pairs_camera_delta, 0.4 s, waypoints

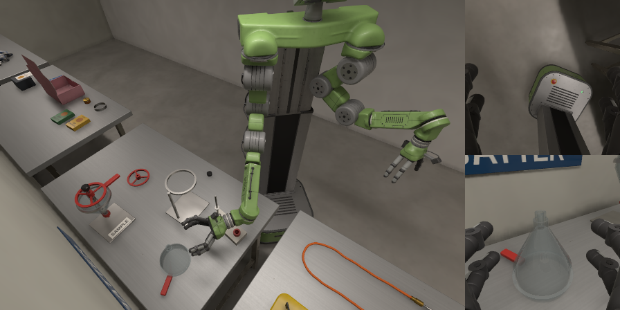R -168 325 966, -92 36 -15, -37 -67 65, 100, tips 18 -58 146, 18 58 146, -18 58 146, -18 -58 147. L 719 70 1047, 1 76 65, -88 31 -35, 126, tips 18 74 147, 18 -74 147, -18 -74 147, -18 74 147. Base. Camera 1073, -4 -68 -73

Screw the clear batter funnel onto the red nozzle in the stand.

R: position x=-4 y=+3 z=+1 rotation rx=+0.1 ry=+0.0 rz=+0.0 grip=+1 thumb thumb_x=+0 thumb_y=+1 thumb_z=+0 index index_x=+0 index_y=+0 index_z=+0 middle middle_x=+0 middle_y=+0 middle_z=+0 ring ring_x=+0 ring_y=+0 ring_z=+0 | L: position x=+0 y=+0 z=+0 rotation rx=-0.1 ry=+0.0 rz=+0.0 | base forward=+0 left=+0 turn_left=+0.0
